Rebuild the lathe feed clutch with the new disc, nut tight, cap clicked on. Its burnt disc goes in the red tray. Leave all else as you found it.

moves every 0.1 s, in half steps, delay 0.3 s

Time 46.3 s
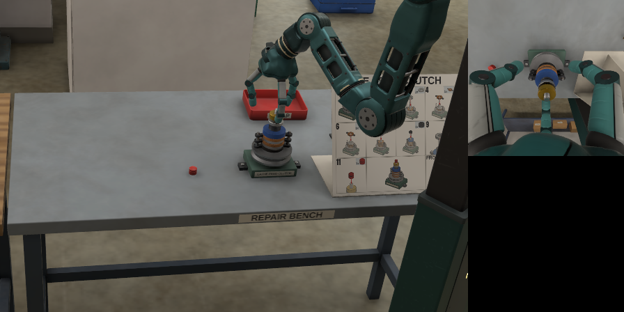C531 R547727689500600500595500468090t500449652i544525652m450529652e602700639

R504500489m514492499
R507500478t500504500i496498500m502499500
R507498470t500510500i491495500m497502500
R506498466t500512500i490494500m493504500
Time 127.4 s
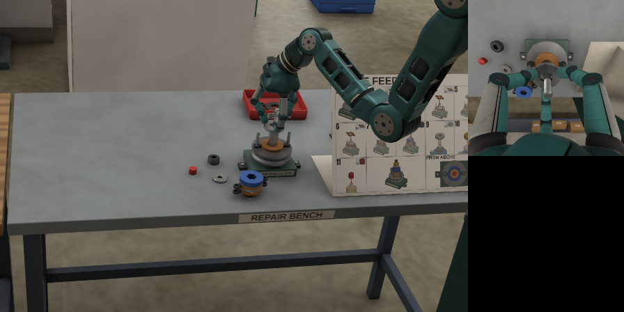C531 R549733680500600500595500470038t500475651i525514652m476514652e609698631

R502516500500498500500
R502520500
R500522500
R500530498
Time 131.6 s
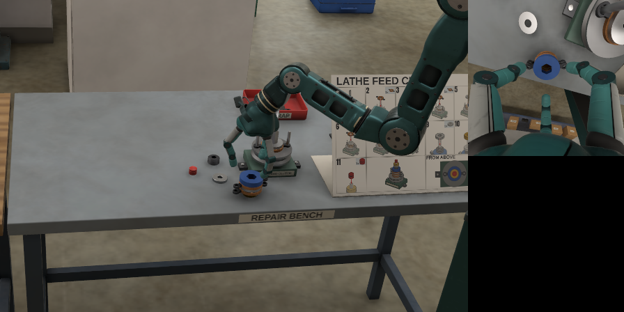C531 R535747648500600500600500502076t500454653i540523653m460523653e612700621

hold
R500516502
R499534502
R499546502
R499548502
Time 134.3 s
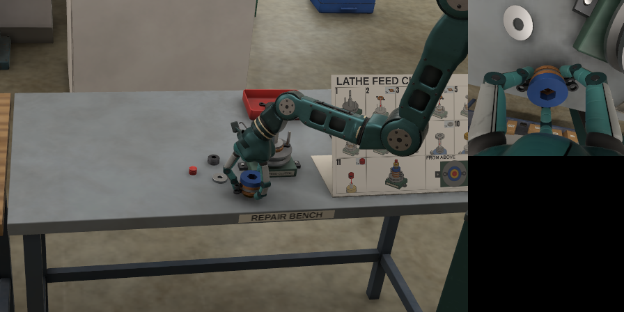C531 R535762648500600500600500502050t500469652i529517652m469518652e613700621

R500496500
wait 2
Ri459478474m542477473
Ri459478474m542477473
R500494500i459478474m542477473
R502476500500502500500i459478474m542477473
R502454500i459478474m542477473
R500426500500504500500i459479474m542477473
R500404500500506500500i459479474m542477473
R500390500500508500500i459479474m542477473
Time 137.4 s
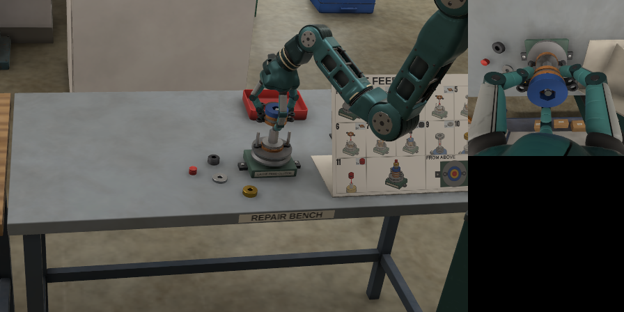C531 R548734681500600500594499466050t500469652i529517652m469518652e609698631

Ri458481474m543478473
Ri458481474m544478473
R502500500i458481474m544478473
R504502499i458482474m543478473
R504508499t500529486i457482474m543478473
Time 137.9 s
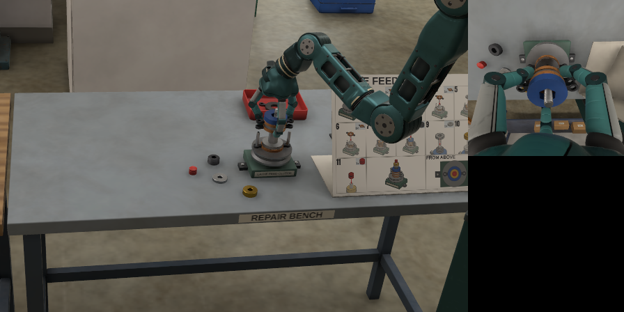C531 R548736680500600500594500466050t500469652i529517652m469518652e609698630

R502512500i457482474m543478473
R500514500i457482474m544478473
R500514500i457482474m544478473
R500516500i457482474m544479473
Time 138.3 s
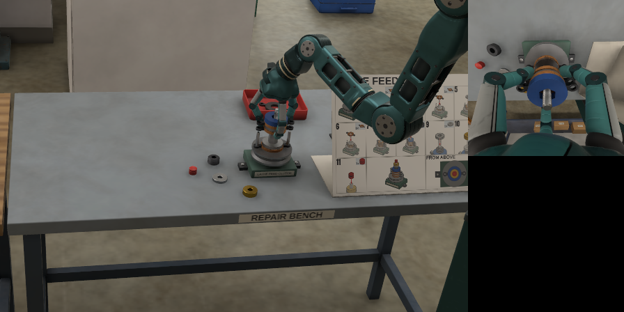C531 R549738680500600500594500466050t500469652i529517652m469518652e610698630

R500516500i457482474m543479473
R502514500i457482474m544479473
R502514500i457482474m544478472
R500514500i457482474m544479472
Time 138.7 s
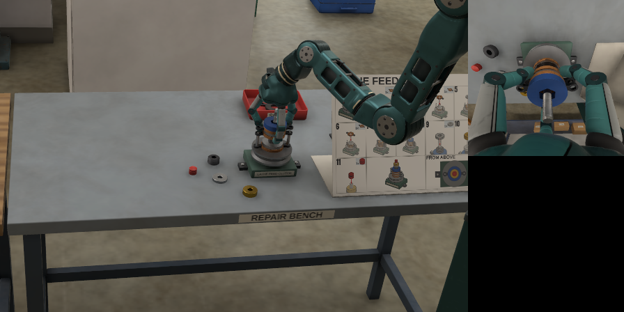C531 R549741681500600500594500466050t500469652i529517652m469518652e611699629

R500514500i457482474m543479473
R500508500i457482474m543479473
Ri457482474m544479473
Ri457482473m544479472
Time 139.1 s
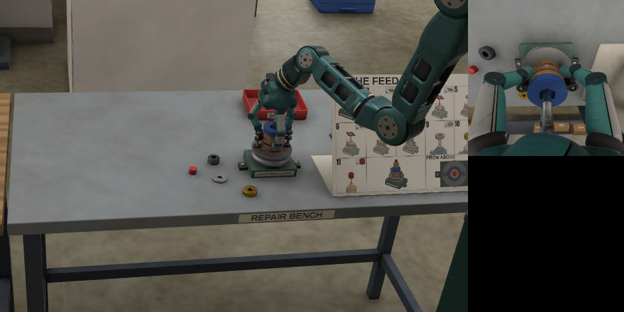C531 R549745681500600500594500466050t500469652i529517652m469518652e611699629

Ri457482474m544479473
R500500500t500522491i465486483m535483482
Rt500508497i487495496m513494496
Rt500499500i500500501m500500501
Rt500499500i501500500m499500500
Rt500499500i501501500m499501500
Rt500499499i501501499m499501499
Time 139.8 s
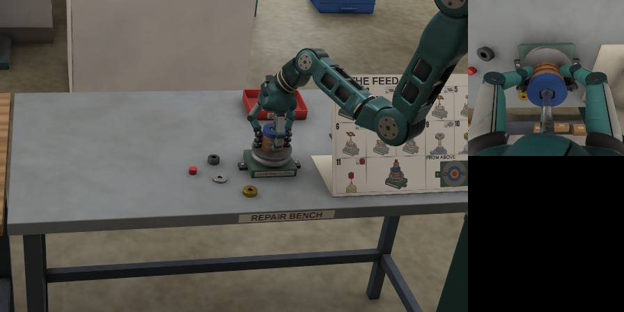C531 R549746681500600500594500466054t500467652i531518653m468519653e611699629

Rt500494500i504502500m496502500
R501500498t500491501i507504500m494504500
Ri505503500m496503500
Rm499501500
R500496500
R500480500
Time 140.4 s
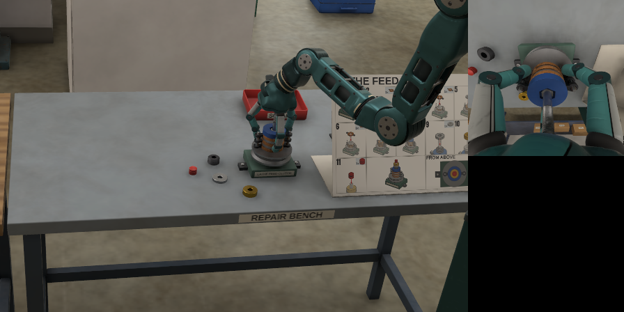C531 R549746680500600500594500466067t500459652i536521652m463522653e611699628

R500458502
R500430502
R500410500
R498402500
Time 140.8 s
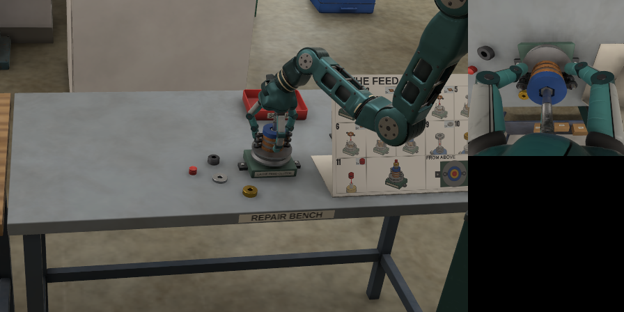C531 R549743680500600500594500466070t500457653i538522652m462522653e611699629

R498406500t500503500i498499500m502499500
R494428499t500509500i493496500m507496500
R484454500500498498500t500502500i499499500m502499500
R461476499500494498500t500510498i488493497m513493497
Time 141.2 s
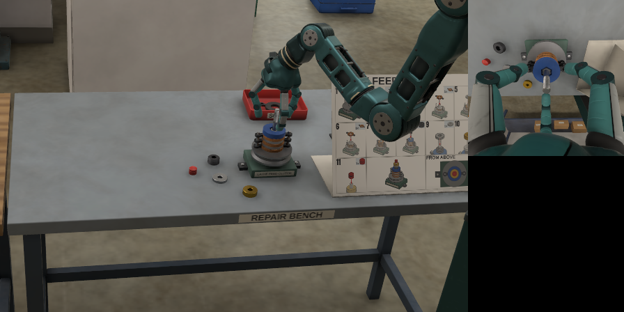C531 R549725681500600500594501466070t500457653i538522652m462522653e606697634

R438490498500490500500t500503500i498499500m502499500
R413498498500486500500t500505500i497498500m504498500
R399502499500484500500t500504499i496498499m505497499
R397512499500484500500t500517494i479488492m521488491
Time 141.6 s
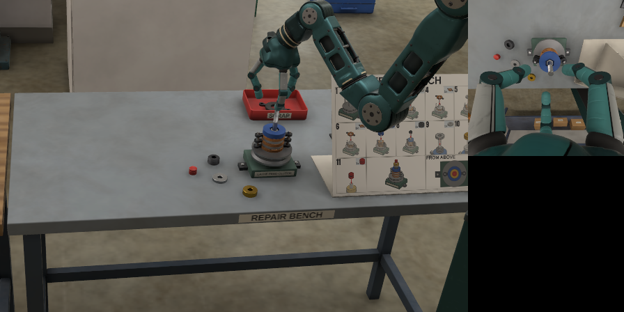C531 R543716680500600500595500469052t500466652i530517651m471517651e599694638

R407524499500484502500t500500501i499499501m500500501
R428544498500484502500
R448564498500486502500t500491503
R471588499500490502500
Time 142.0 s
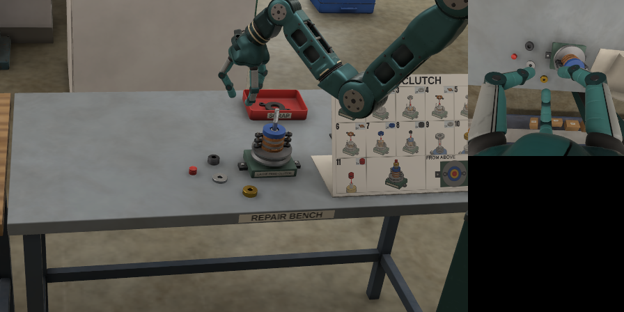C531 R526717680501600500598499478036t500474650i523513650m478513650e589689641

R485602499501492504500
R498608500500492502500
R502600501500492502500
R502578501
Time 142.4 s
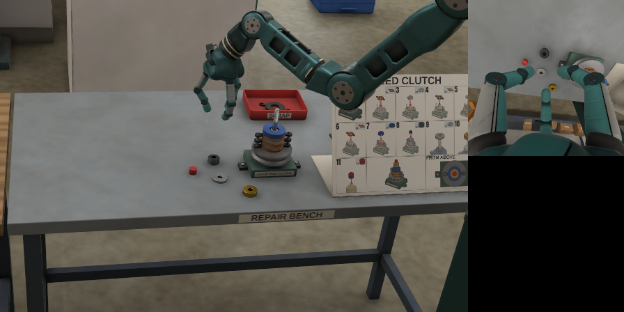C531 R513732680501600500599499489046t500468653i527516652m473516653e584686642

R502554500500498502500
R500528500500498502500
hold
hold
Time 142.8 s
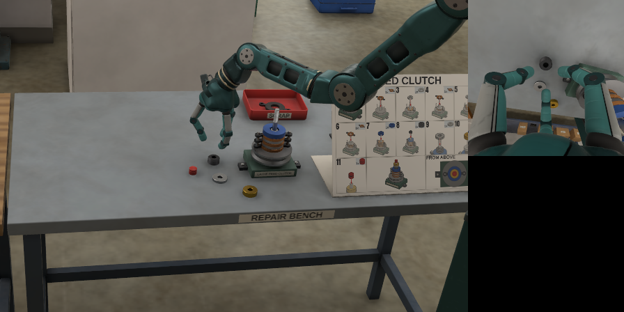C531 R513751680501600500600499493047t500468652i527516652m472516653e585686642

R502500500
R502504500t500502500i498499500m502499500
R500514502t500505499i494497498m506496498
R499524502t500501500i499499500m502499500
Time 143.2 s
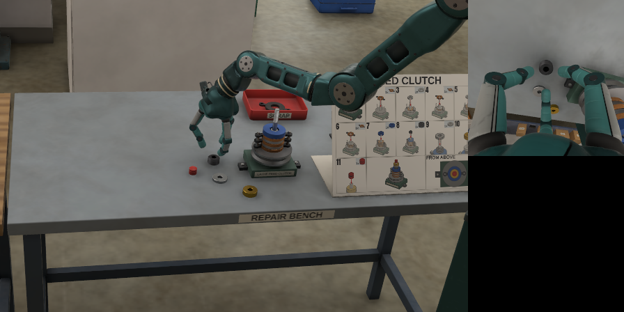C531 R513753680500600500600500494047t500468652i527516652m472516653e585686642

R497532503
R498536500
R500534500
R500526500
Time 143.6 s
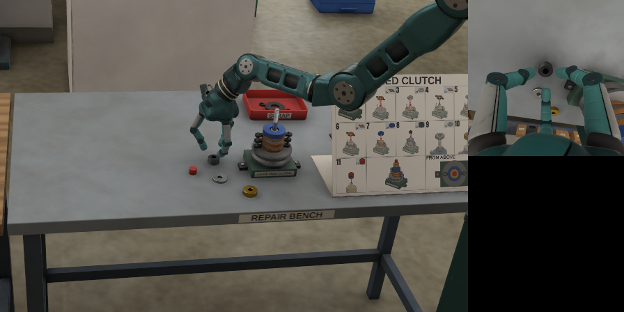C531 R513756680500600500600500494040t500471652i525514652m476514652e584685643

R500516500
hold
hold
Rt500503500i498499500m503498500
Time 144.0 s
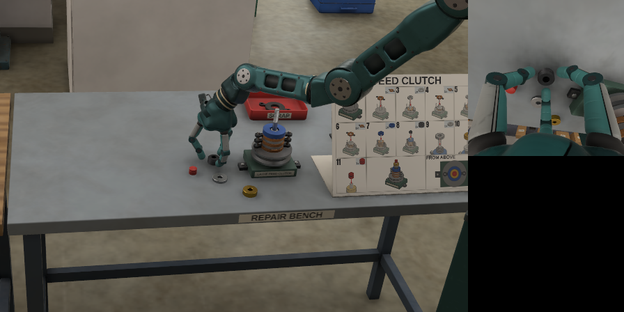C531 R513763680500600500600500494043t500470652i526515652m475515653e582684644

Rt500505500i496498500m505497500
Rt500505500
Rt500505500i496498500m505497500
Rt500505500i496498500m505497500
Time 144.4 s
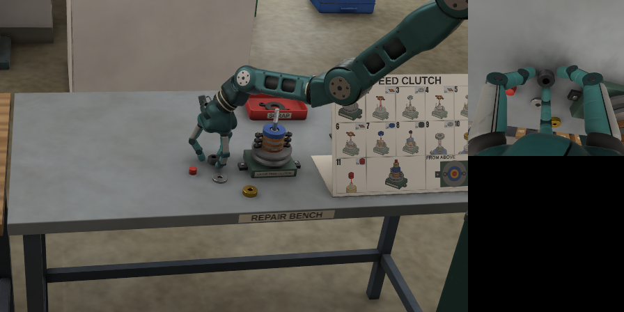C531 R513763680500600500600500494038t500473652i524514652m477513653e582684644

Rt500505500i496498500m505497500
Rt500505500i496498500m505497500
Rt500505498i494497498m507496497
Rt500515493i482489490m519489489
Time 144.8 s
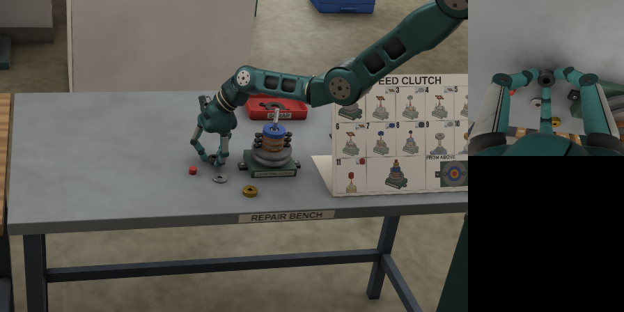C531 R513763680500600500600500494027t500478653i520512653m482510653e582684644

Rt500523486i471483480m530483478
Rt500525485i468482477m531482476
Rm530483478
Rt500524487
hold
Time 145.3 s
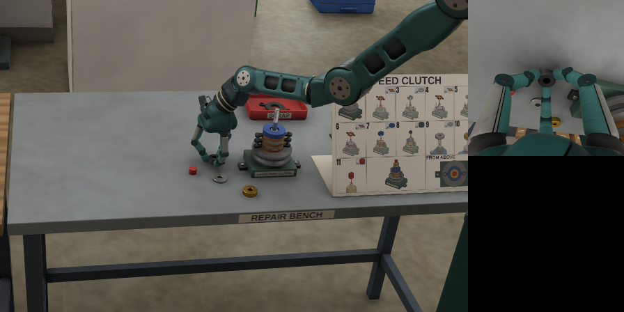C531 R513763680500600500600500494023t500480652i519511652m484509652e582684644

hold
R500480500
R500456500500502500500
R500428500500504500500
R500408500500504500500
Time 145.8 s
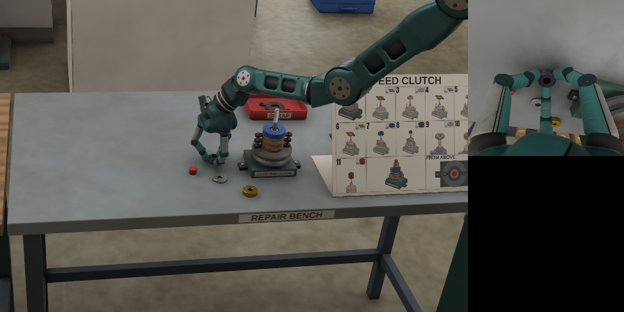C531 R513762680500600500600500494023t500481651i519511652m485509651e583685643

R500396500500506500500
R500392500
R504392499500506498500
R510396500500506498500
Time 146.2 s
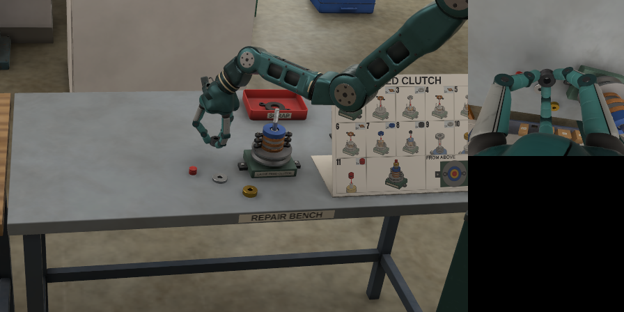C531 R513747680499600500600501491022t500481651i519511652m485509651e585687642

R527412500498508499500i468481477m529484479
R548430501498510499500
R572454500500514498500
R592472499500516498500
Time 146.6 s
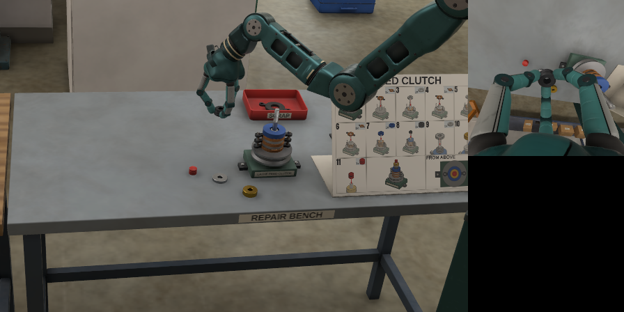C531 R516723680499600500599501486022t500481651i519511652m485509651e585687642

R602488499500516498500i468481477m529485480
R605496500500514498500i468481477m529485480
R590502499500512498500m529485480
R570504500500510498500m529485480
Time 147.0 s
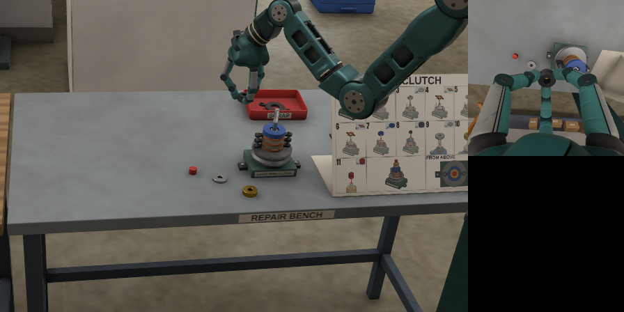C531 R533716680500600500597501476022t500481651i519511652m485509651e595692639

R543512500500506498500m529485480
R521518501m529485480
R506516501m529485480
Rm529485480
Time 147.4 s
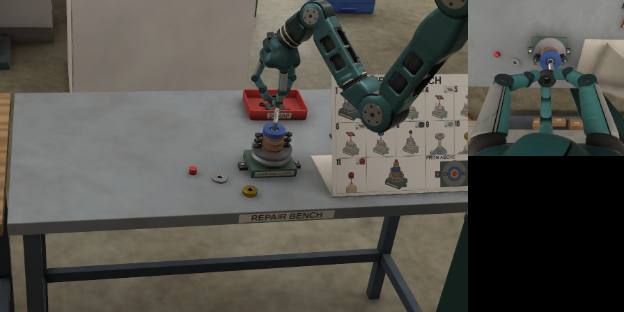C531 R548717680500600500595500469022t500481651i519511652m485509651e604696635

Rm529485480
Ri468481476m529485480
Ri468481476m529485480
Ri468480476m529485480
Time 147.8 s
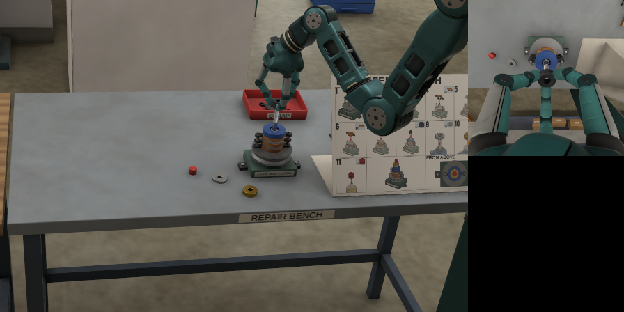C531 R549719680500600500595500469022t500481651i519511652m485509651e605696635

Ri468481477m529486480
R500502500i469481477m529486480
Rt501523487i468481477m529486480
Rt501523487i468480476m529486480
Rt501523487i468480476m529486480
Rt501523487i468480476m530486480
Rt501523487i468480476m530486480
